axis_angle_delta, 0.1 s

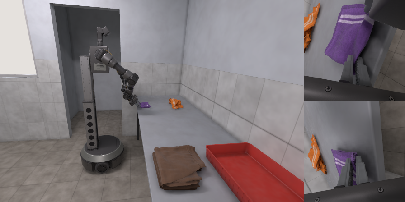R 478 -124 28, 76 -11 -64, -64 4 -77, 8. L 489 -16 27, 73 -30 -61, -65 -5 -76, 7. Base. Camera 186 -1798 638, 25 92 -30, 97 -24 4

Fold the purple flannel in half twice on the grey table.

right position: 0.2 0.0 0.3; gripper: 1.8
left position: 0.3 0.1 0.3; gripper: 1.8
base: 0.0 0.0 0.0
